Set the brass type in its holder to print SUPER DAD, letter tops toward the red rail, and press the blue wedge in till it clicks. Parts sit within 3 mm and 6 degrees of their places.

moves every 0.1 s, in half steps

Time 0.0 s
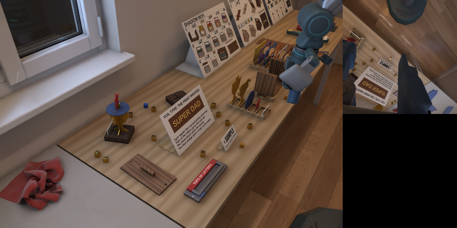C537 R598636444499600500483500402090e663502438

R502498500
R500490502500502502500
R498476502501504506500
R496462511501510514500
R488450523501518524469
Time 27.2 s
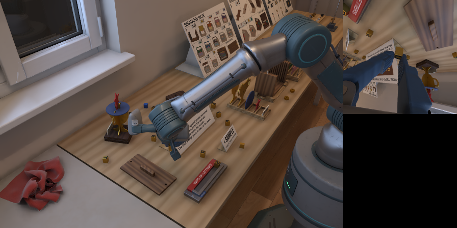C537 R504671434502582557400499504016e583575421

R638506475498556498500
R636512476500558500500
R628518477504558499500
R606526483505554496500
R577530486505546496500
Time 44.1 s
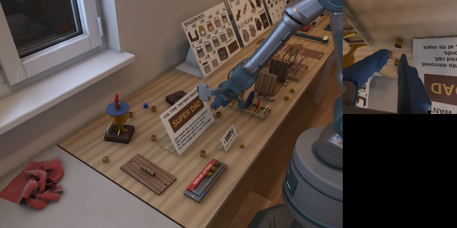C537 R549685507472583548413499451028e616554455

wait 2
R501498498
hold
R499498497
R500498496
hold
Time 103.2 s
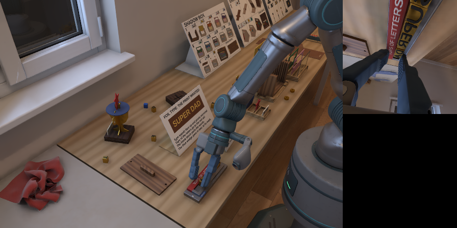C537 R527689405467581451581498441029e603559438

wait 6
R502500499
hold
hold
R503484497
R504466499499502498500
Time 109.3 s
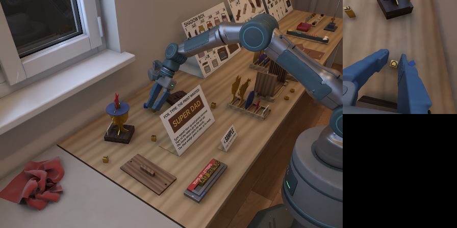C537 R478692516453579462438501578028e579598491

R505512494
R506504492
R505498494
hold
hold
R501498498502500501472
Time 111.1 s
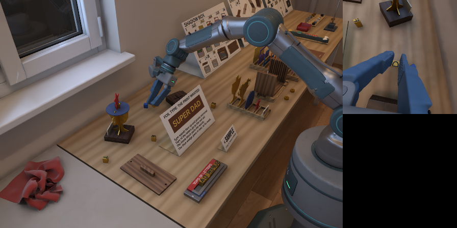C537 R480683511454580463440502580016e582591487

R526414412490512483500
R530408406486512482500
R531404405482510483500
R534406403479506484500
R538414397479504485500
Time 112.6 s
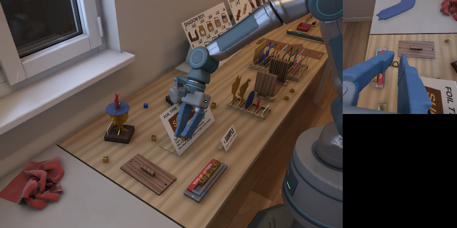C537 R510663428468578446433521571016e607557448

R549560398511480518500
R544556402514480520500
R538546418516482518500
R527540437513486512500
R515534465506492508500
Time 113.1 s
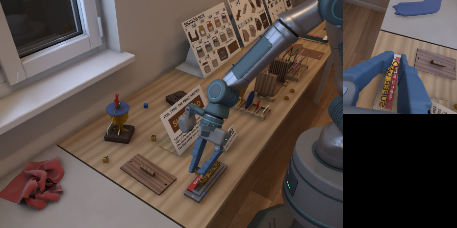C537 R520677405465580451421502561016e608556438

R507532487502496503500
R504522499
R503512500
hold
hold
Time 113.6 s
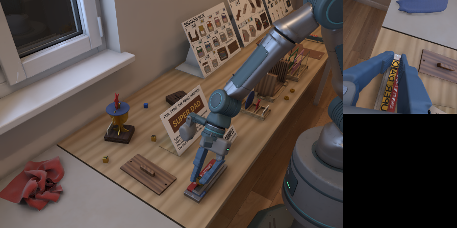C537 R521683403464580451420500560016e604558437

R501498502
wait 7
R502498503
hold
hold
hold
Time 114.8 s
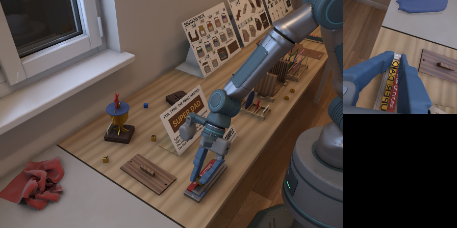C537 R521683403464580451420501560016e604558438

R502506503502500503500
R501514504504500505500
R502518503504500505500
R501516502
R501512502
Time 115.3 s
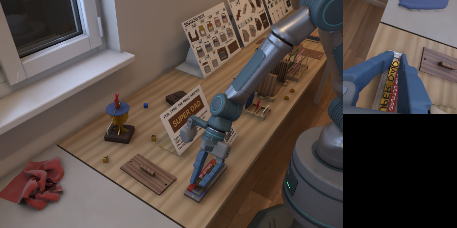C537 R520687404462580453420497560016e602559437

R501508502
R503504500
R504500499
hold
R504500499
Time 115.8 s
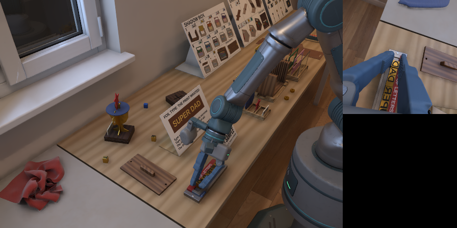C537 R521688404462580453420497560016e601560437

R504502502
R504502505
R503500508
R505498506
R504500505
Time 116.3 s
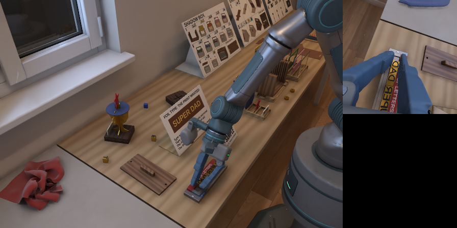C537 R521689404462580453420497560016e601560437

R502502503500498500500
hold
hold
R502502503503500500515
R502502503502500499512
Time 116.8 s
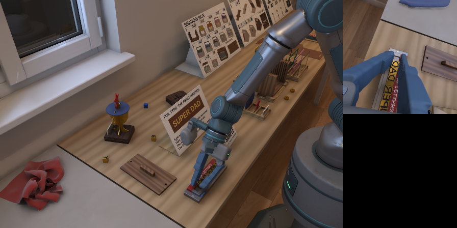C537 R521689404462579452420497559016e600560437

hold
R502502503500500500500
hold
hold
hold
hold
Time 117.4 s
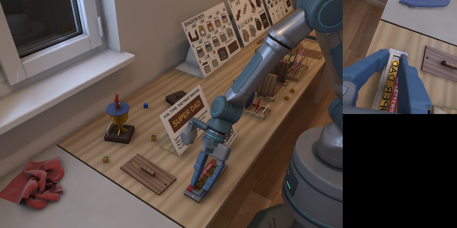C537 R521689404462579452420498559028e600560438

R501486504
R499468508504498502500
R496444518513490510500
R492434530526478518500
R487432548540468526500
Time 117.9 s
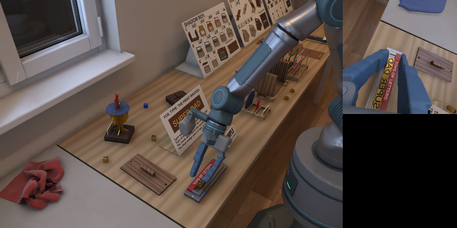C537 R520680408460581457416487552028e608556438

R483436563547464530500
R478438569550462530500
R475440569552460526500
R470444570555458523500
R469448571555458520500
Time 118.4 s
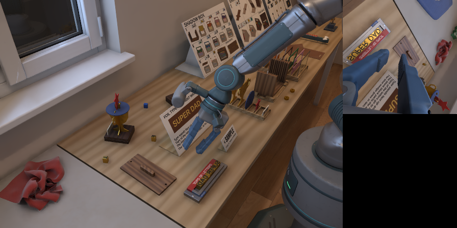C537 R514664425451585479413452507028e620551439

R468454573556458516500
R469458576555456511500
R467462578556454508500
R467468579556454503500
R467474580556454499500
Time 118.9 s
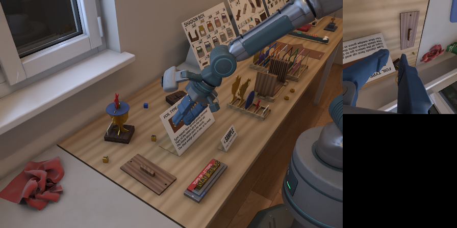C537 R505654444447585501427455449028e621551441

R466478582555454494500
R467482583555454489500
R467486582553454486500
R469490583551454482500
R470494584550454478500
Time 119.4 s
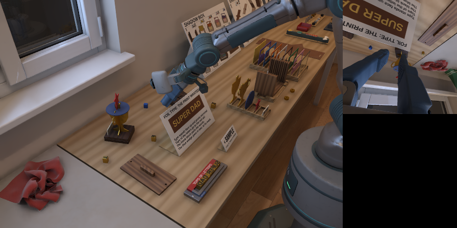C537 R497650465452585520456496411028e613554444

R471500583548454475500
R473504583546454470500
R473508583543454466500
R474512582541454463500
R475516579538454460500
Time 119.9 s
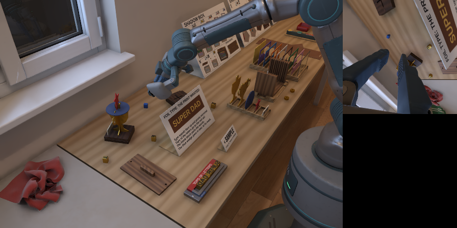C537 R489652487464586537501540408028e599561449

R478520578537454459500
R478524576533456457500
R478528575529456453500
R480532572523456449500
R481538569521456448500
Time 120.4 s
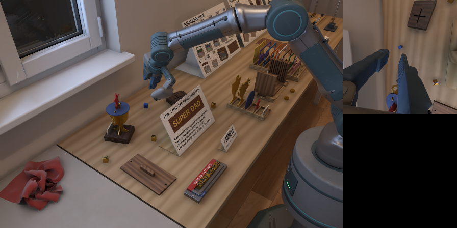C537 R483659507482586548555550433028e583574455

R482544566517454447500
R485550563512454446500
R486556556507456448500
R486562549502458450500
R490562539499462457500
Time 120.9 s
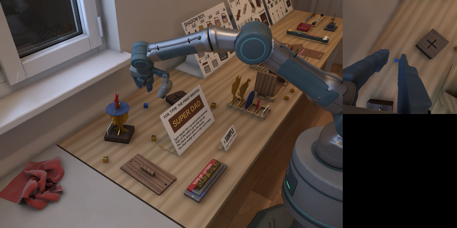C537 R479671521501585552590522463028e566597463

R493558528499468466500
R497546513500480479500
R499536504502488489500
R502522500501494496500
R502512498
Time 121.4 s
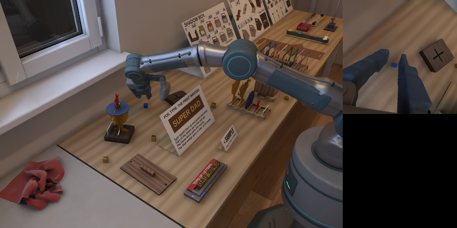C537 R477684527509585553599500483028e561611466

R502504498
hold
hold
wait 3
R504496497
hold
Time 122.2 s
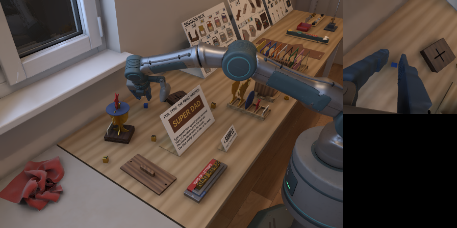C537 R477686527509585553599500484028e561611466

hold
hold
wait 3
R504506497500498500500
R506516497498494502500
R506522497
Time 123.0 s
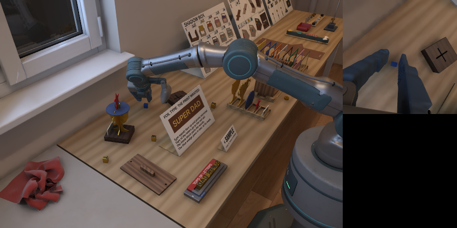C537 R477688526508585552599500485028e561610466

R506522499
R502524498
R500520500
R498512500
R496504501
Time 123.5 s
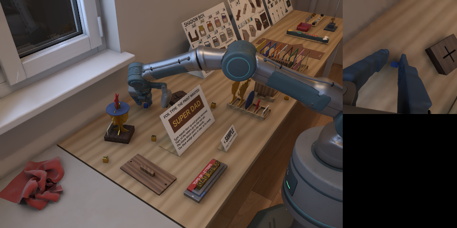C537 R477693527507585552599500486028e560612466

R498500498
hold
hold
R502496500500500500472
hold
hold
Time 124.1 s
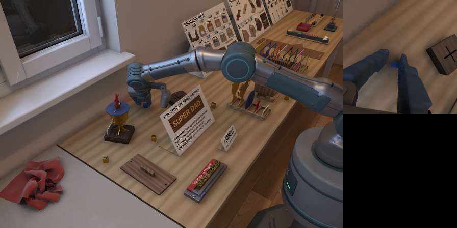C537 R476694527507585552599500486027e560613466

hold
hold
hold
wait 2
R502480498
R501460496500502502500
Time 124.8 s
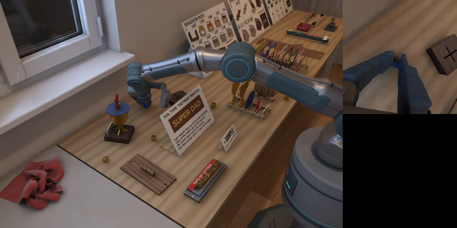C537 R476693527507585552599500486015e560612466

R500434488502514514500
R501418476502528526500
R501408457501540538500
R502410440500546545500
R508416431497548551500
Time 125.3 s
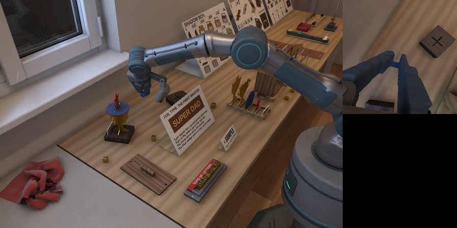C537 R476673519499585552589525461015e567596461

R513426426493548552500
R519436426489546554500
R520446423484546553500
R524452421479544552500
R526458422476544551500
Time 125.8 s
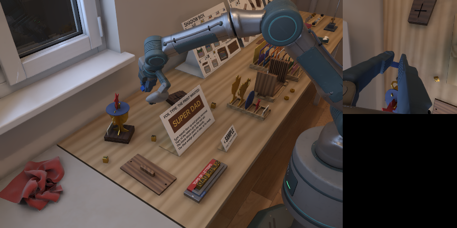C537 R480658499479585548545552428015e583574452

R529464423471544549500
R529470423466544546500
R531474422462544544500
R532478421459546539500
R534484422455546535500
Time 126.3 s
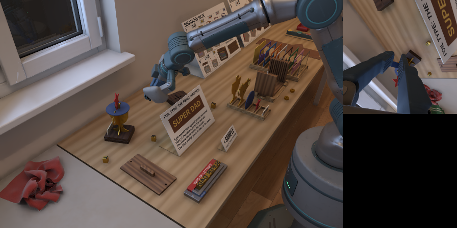C537 R487651481462585537497538408015e601560446

R534490423454546531500
R534494422452544527500
R534498422450544524500
R534502424447546521500
R535506423445546517500
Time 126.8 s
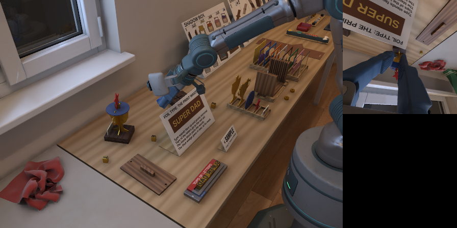C537 R496650459450585516450487414015e614554442

R536512424444544510500
R535516424444544506500
R534520425443544499500
R534522425444544497500
R534526425445544490500
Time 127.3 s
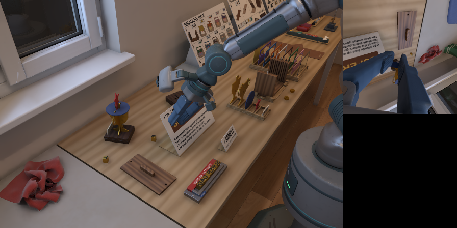C537 R504654439448585494424451458015e620551441

R533530425444544487500
R532536424445544481500
R530540424447542478500
R529544424451542472500
R530548423452544470500
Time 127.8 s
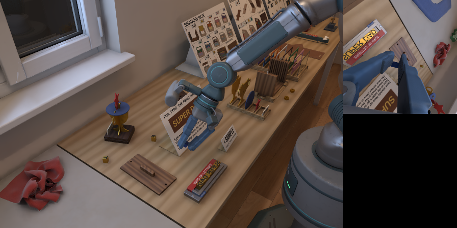C537 R512664420456586473410459515015e616552439

R530548423457544467500
R531548423460542466500
R527546433468536468500
R521544450475530475500
R513540471485520483500
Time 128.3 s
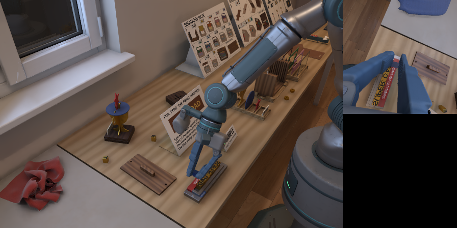C537 R518677402467585459417494555015e607556435

R507532488492512491500
R503522498495504496500
R503512500
R504506502
hold
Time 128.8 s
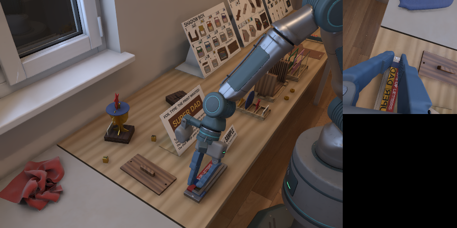C537 R519683400469585457420501559015e603559435

hold
hold
hold
hold
R501496502
hold
hold
R501498502
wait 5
R501506502502500503500
R501514502504500505500
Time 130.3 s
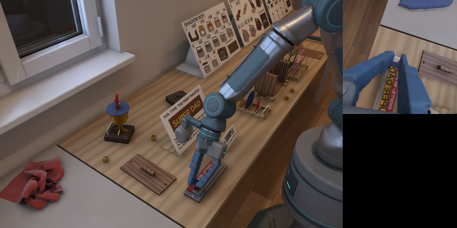C537 R518684401468585458419499559015e603559435

R501518502
R502516503
R502512503
R504510502
R503506500
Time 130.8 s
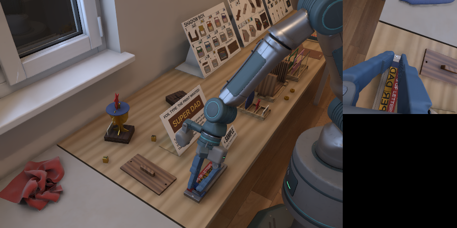C537 R519688401467585458419498559015e600560434

R503506500
hold
R501500502
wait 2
R501500502501500502514
R501500502501500502512
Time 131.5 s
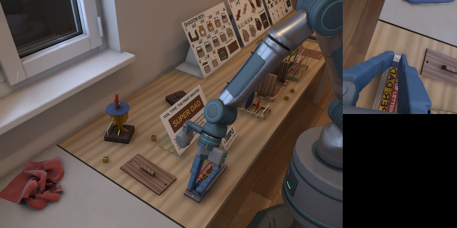C537 R519689401467585459419497559015e600561434

hold
hold
hold
hold
hold
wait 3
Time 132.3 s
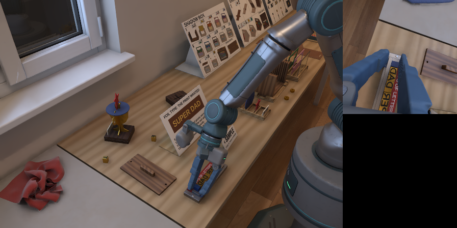C537 R519689401467585459419497559028e600561434

R500490503
R498482504
R498474501
R504474499
R514482495
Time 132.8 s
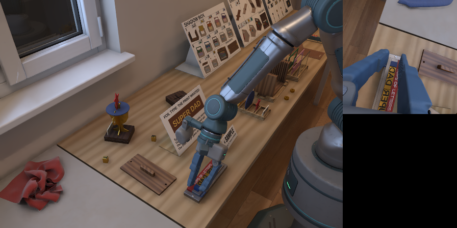C537 R519685401467585459420497559028e602559434

R524490492
R520498493
R513504498
R506508501
R504508502
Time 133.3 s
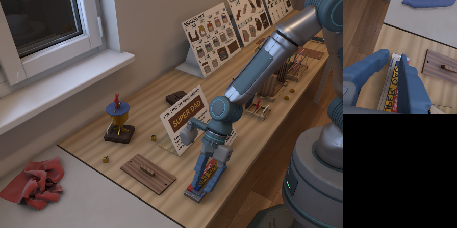C537 R522686400467585459419497559028e604558434

R503508500
R503508500
R503508500
hold
hold
R503500500
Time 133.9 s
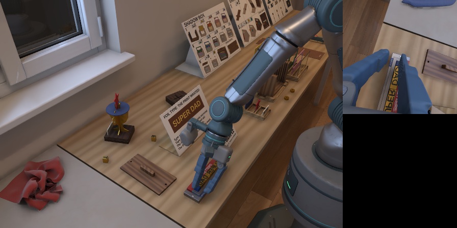C537 R522686400466585459420497559028e604558434

R503490500
R503476500
R505460504500500500532
R510448510
R514442519
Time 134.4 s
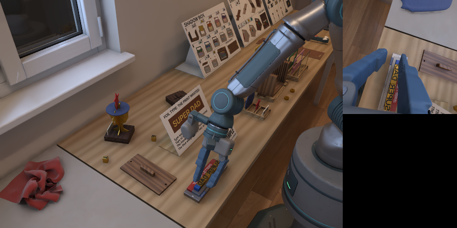C537 R523678401467585459420497559042e609556435

R519438526
R523436531
R523440528
R521450525
R515466516
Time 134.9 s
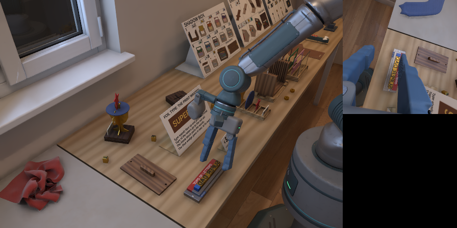C537 R528665407467585459420497559060e623550438

R510478510
R505488504
hold
hold
hold
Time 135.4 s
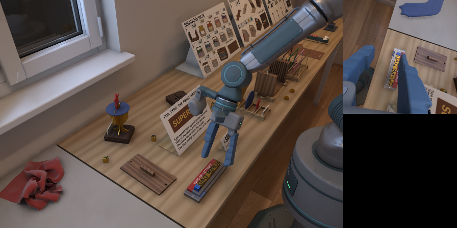C537 R529662408467585459419497559060e626550439

hold
hold
hold
hold
hold
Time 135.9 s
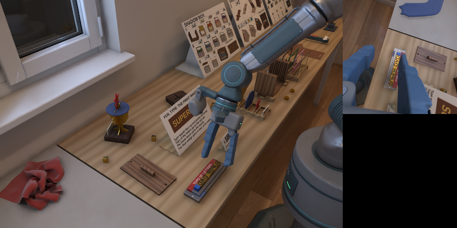C537 R529662408467585459419497559060e626550439

done
